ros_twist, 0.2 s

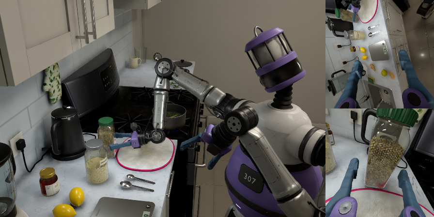R 438 -588 78, 74 -65 -17, -66 -75 0, 100. L 442 -10 302, 14 -61 -78, -58 59 -56, 92. Camera 1011 585 828, -54 -74 -41, -81 59 0

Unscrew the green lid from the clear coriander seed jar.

right_twist: {linear: {x: 0.091, y: -0.078, z: -0.022}, angular: {x: 0.00, y: 0.00, z: 0.00}}
right_gripper: {position: 0.100}
left_twist: {linear: {x: 0.000, y: 0.000, z: 0.000}, angular: {x: 0.00, y: 0.00, z: 0.00}}
left_gripper: {position: 0.092}
